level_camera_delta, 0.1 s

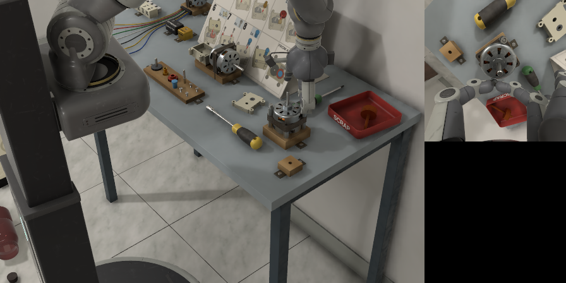R 198 945 1320, 0 100 0, -1 0 100, 3, tips 0 -15 158, 30 120 160, 0 11 160, -30 118 162. Camera 1046, -2 62 78, 100 4 0

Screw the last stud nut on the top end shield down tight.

R501501500500556500497t500504498i500497503m500495497r500500500
